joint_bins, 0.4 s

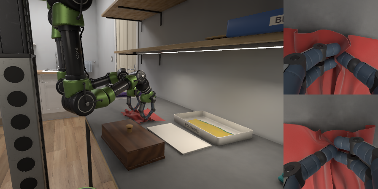R joints -23 -4 112 -15 -71 -157, 470 -83 825, -2 0 -100, -100 0 2, 0, tips 0 0 142, 12 13 143, -12 11 146. L joints -22 -6 114 -14 -71 -158, 461 98 825, -1 0 -100, 100 0 -1, 0, tips 0 16 143, 12 4 143, -12 2 145. Torso joints 617. Base. Camera 11 -918 1147, 44 87 -20, 89 -45 1

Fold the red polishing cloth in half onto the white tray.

130 130 133 130 122 125 0 128 128 128 128 128 128 128 128 128 129 128 134 129 122 126 0 128 128 128 128 128 128 128 128 128 128 128 128 128
